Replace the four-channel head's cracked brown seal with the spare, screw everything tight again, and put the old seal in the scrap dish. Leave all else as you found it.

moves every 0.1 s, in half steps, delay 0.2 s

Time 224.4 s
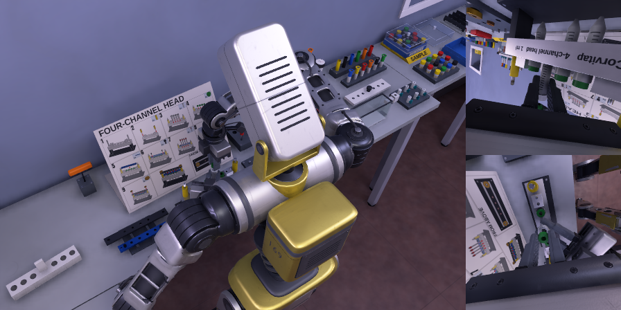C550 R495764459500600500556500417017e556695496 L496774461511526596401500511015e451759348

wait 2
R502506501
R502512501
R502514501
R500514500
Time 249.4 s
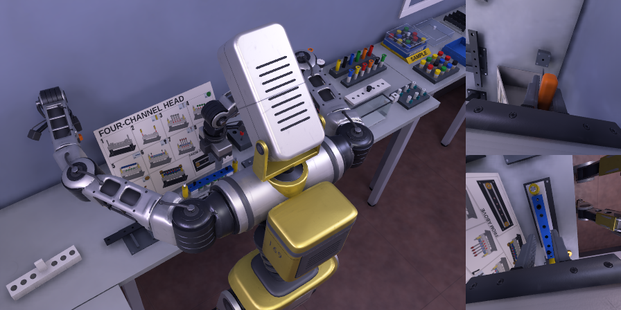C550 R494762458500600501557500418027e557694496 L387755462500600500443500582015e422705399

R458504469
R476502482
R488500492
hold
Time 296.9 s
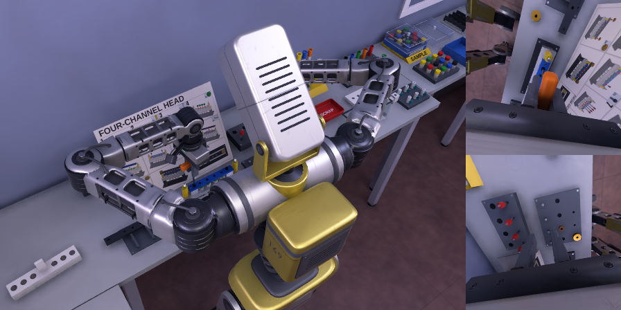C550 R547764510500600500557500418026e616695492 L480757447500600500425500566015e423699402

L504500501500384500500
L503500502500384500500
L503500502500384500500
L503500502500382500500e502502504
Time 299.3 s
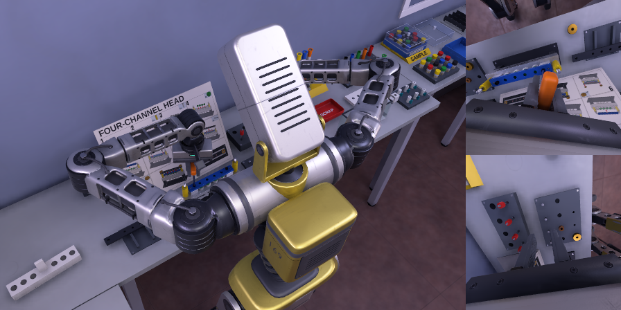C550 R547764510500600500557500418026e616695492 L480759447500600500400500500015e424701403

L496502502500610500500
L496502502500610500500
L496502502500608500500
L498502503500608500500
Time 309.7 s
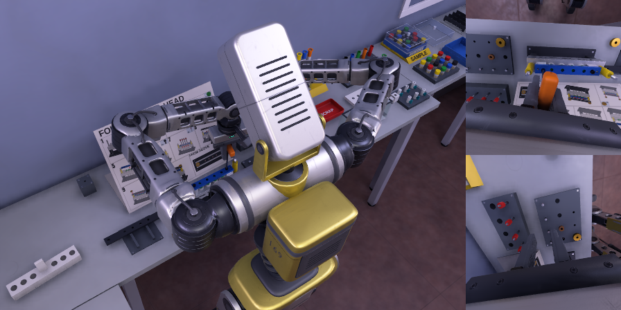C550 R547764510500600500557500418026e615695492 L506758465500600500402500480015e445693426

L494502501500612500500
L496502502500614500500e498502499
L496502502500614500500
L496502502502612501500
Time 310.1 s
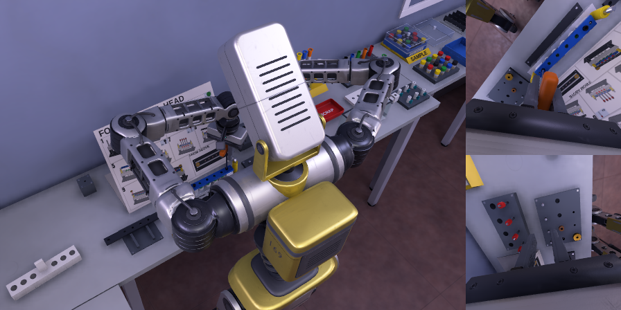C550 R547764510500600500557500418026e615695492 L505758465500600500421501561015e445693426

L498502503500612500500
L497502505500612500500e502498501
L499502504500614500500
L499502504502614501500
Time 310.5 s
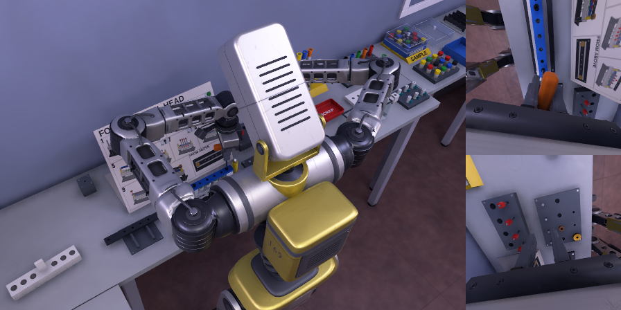C550 R547764510500600500557500418026e615695492 L504758465500600499484501599015e444694426

L499502504502612501500
L499502504500612500500e503500502
L502502504500614500500
L502502504502614501500
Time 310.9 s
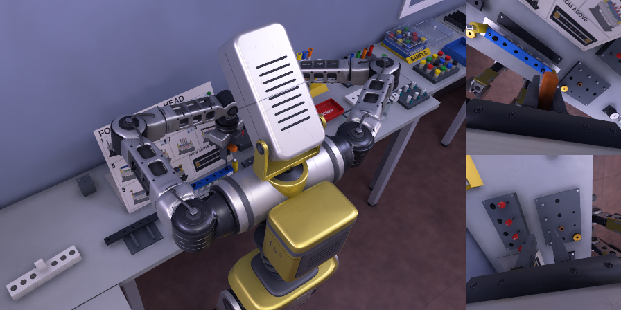C550 R547764510500600500557500418026e616695492 L504759466500600499572500570015e445695426

L503502502502612501500
L503502502500612500500e503496502
L503502502500614500500
L503502499500614500500
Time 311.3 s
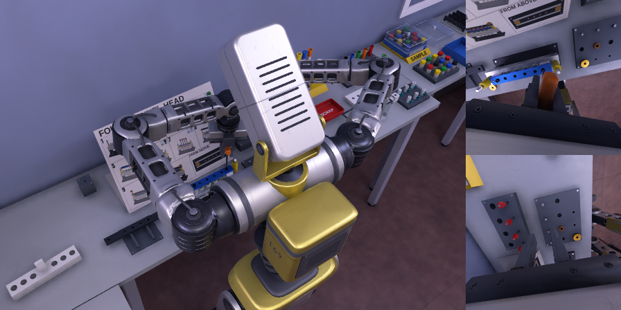C550 R547764510500600500557500418026e616695492 L505759467500600500600500502015e446695427

L503500499501604498500
L502494501501564498500
L499488502502516501500
L499488502502456501500e502488501
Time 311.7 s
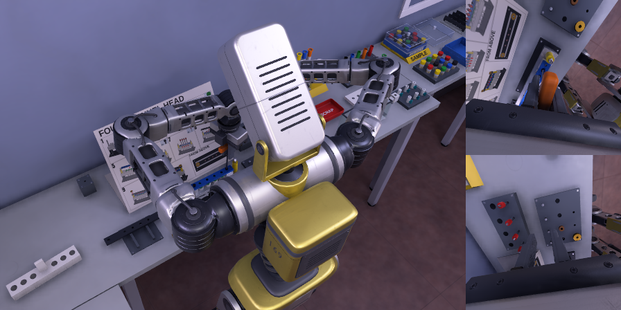C550 R547764510500600500557500418026e616695492 L506759466500600499572499431015e446696427

L497496501500408500500e502492501
L496502499500386500500
L496502499500384500500e500498500
Re500506500 L497498501500384500500
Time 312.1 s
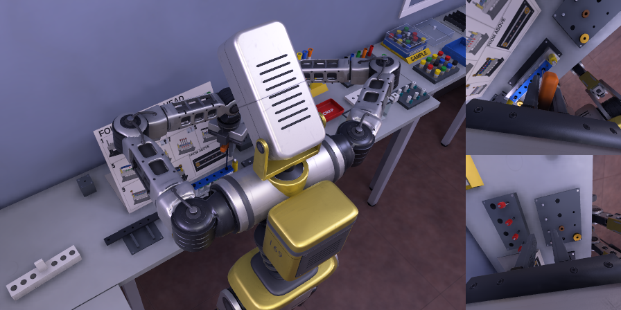C550 R547764510500600500557500418026e615694492 L505757467500600500594500467015e446694427

L496498499500384500500e497494498
L497500498500384500500
L498500496500384500500e498492496
Re500508500 L499502494500384500500
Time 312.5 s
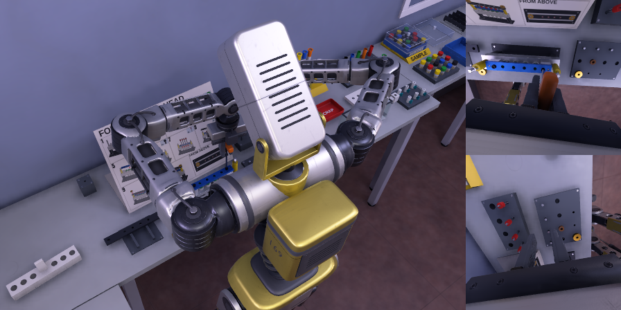C550 R547764510500600500557500418026e615695492 L504757467500600500586500552015e445694426

L499498494500384500500
L501498496500384500500
L501502496500384500500
L501500498500384500500
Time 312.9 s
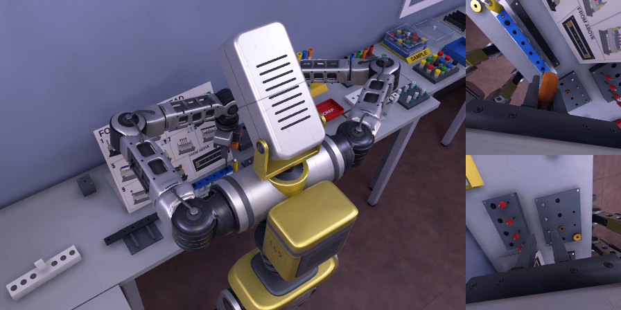C550 R547764510500600500557500418026e616695492 L504757465500600500514500599015e445691426

L502500497500382500500e502496501
L503498495500382500500
L504498498500384500500e504488501
Re500504500 L504500501500384500500
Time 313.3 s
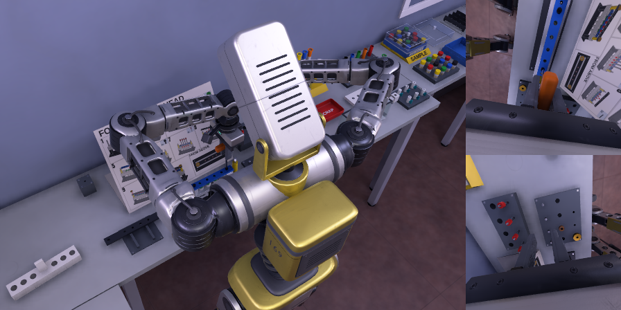C550 R547764510500600500557500418026e615695492 L505757465500600500424500565015e445691426

L504500501500384500500
L504498501500384500500
L504502501500384500500
L503500502500384500500
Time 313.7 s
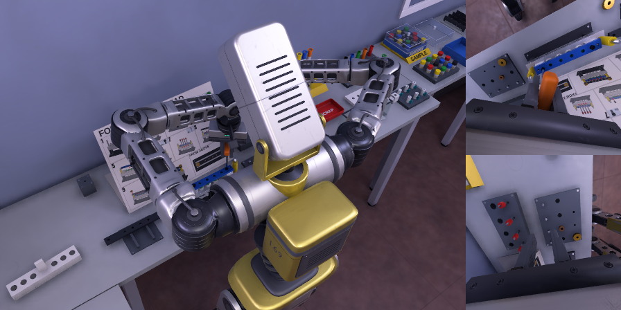C550 R547764510500600500557500418026e616695492 L505757465500600500400500494015e446689426

L502500504501384498500e503490499
L502498504501382498500
L502500504500390500500
L501506503500432500500
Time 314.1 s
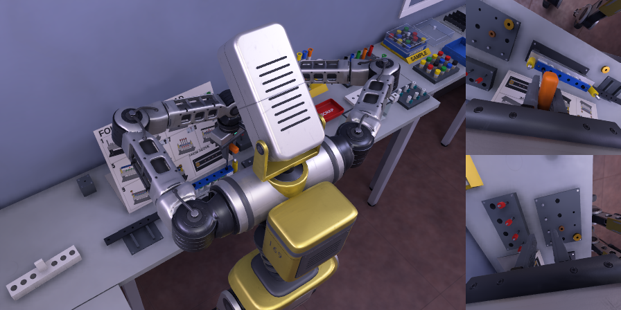C550 R547764510500600500557500418026e616695492 L506757465500600500441500419015e447689427

L500512500
L500510500
L500504500500500500500
hold
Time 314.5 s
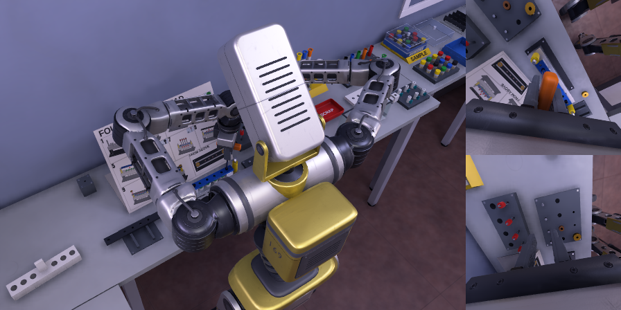C550 R547764510500600500557500418026e616696492 L506759465500600500479500402015e447689427

L500502500
L500502500500508500500
L500502500500550500500
L499502497500594500500e498502499
L498502496500612500500
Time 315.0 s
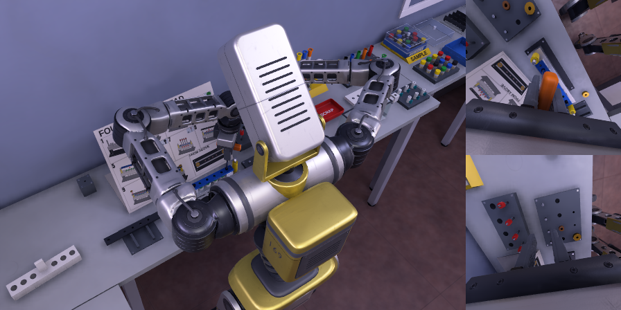C550 R547764510500600500557500418026e616696492 L506759465500600500477500403015e447689427

L497502498500616500500
L497502498500618500500
L496502499500618500500e495502497
L496502499500616500500
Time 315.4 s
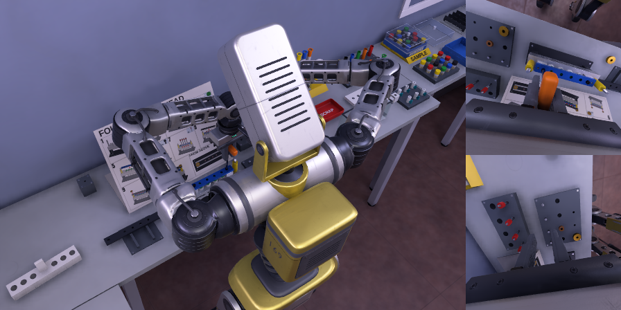C550 R547764510500600500557500418026e616696492 L506759465500600500415500447015e446690427

L496502499500616500500
L496502502500616500500e498502499
L496502502500616500500
L496502502500616500500
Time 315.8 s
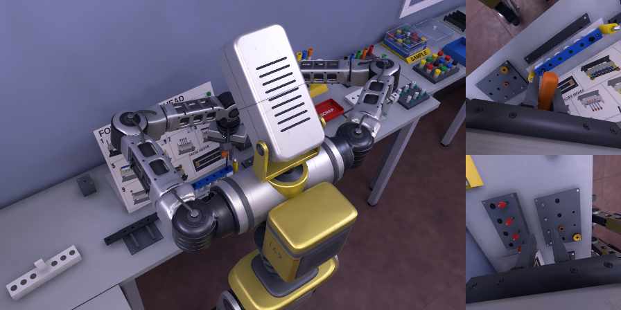C550 R547764510500600500557500418026e616696492 L505759465500600500406500533015e445691426

L498502503500616500500
L497502505500616500500e498500499
L498502503500618500500
L499502504502618501500
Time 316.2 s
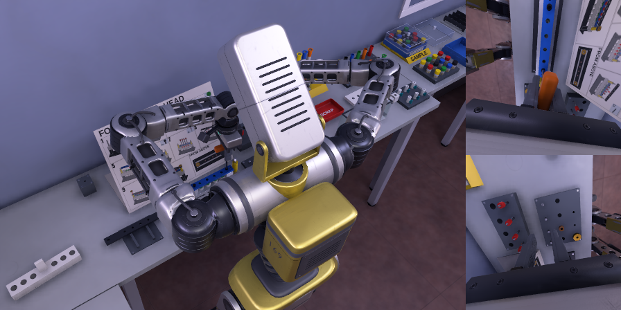C550 R547764510500600500557500418026e616696492 L504759465500600500465500594015e445693426

L499502504502616501500
L501502506500616500500e502500501
Re500492500 L501502506500616500500
L502502504502616501500
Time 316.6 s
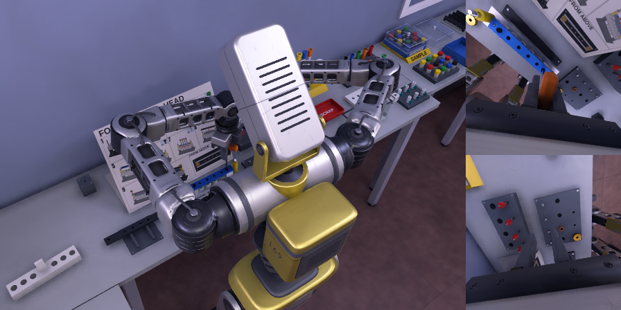C550 R547764510500600500557500418026e616696492 L504759466500600500551500586015e445694426

L503502502502616501500
L503502502500618500500
L503502502500618500500
L504502501500616500500e502500501
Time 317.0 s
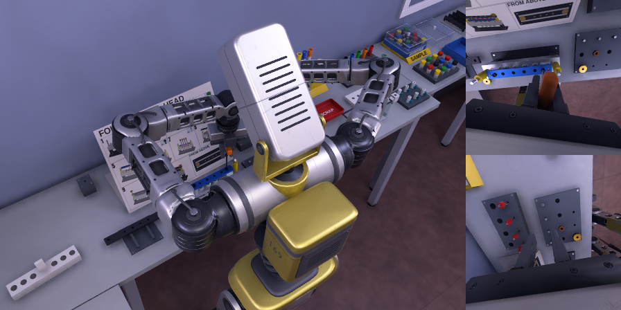C550 R547764510500600500557500418026e616695492 L505759466500600500599500515015e446694427

L503500499500608500500
L502494501500568500500
L499488502501516498500
L499488502503454499500
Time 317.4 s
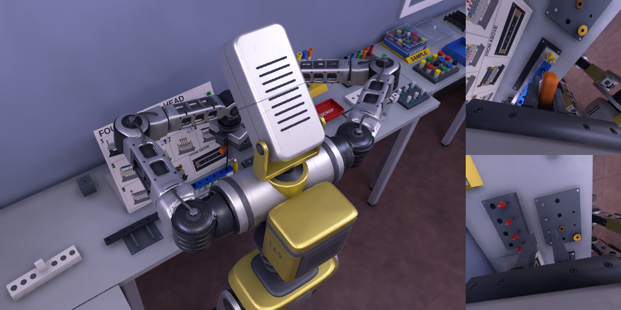C550 R547764510500600500557500418026e616695492 L506759466500600499576500435015e446694427

L497496501502406501500e500492500
L497500501500388500500
L496500499500384500500e500494500
L496500499500384500500
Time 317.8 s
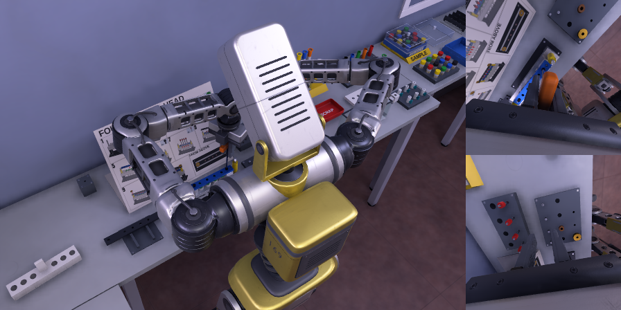C550 R547764510500600500557500418026e615695492 L505757467500600500590500457015e446694427

L496500499500384500500e499490497
L497500498500384500500
L498498496500384500500
L499498494500384500500
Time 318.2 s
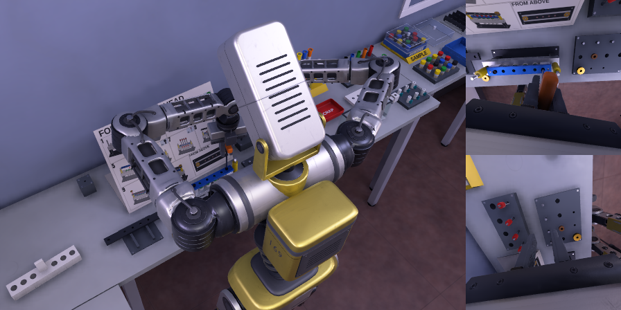C550 R547764510500600500557500418026e615695492 L505757467500600500591500542015e446692426

L499500494500384500500e498492499
L501500496500382500500
L501500496500382500500
L501502496498384499500e500498500
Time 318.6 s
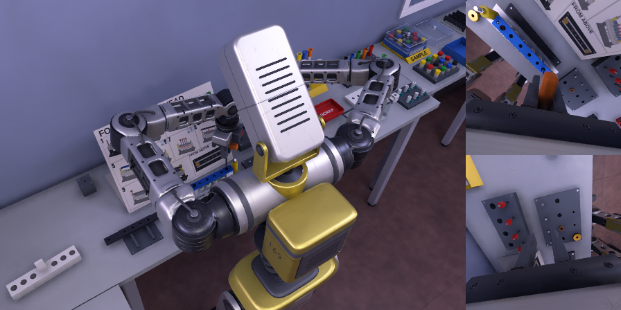C550 R547764510500600500557500418026e616695492 L504757466500600500526500597015e445691426

L502500497500384500500
L504500498500384500500e504488501
L504500498500384500500
L504498501500384500500
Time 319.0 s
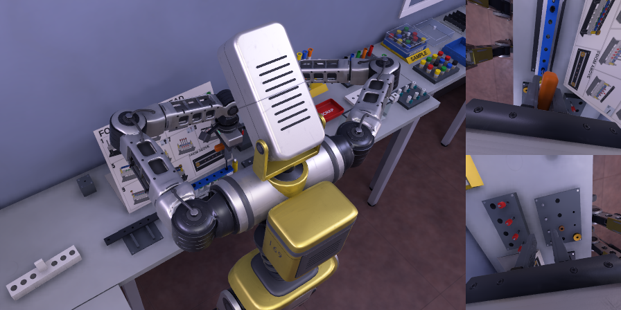C550 R547764510500600500557500418026e615695492 L504757465500600500441500581015e445690426

L504498501500384500500
L504500501500384500500e503490502
L504500501500384500500
L503500502500382500500
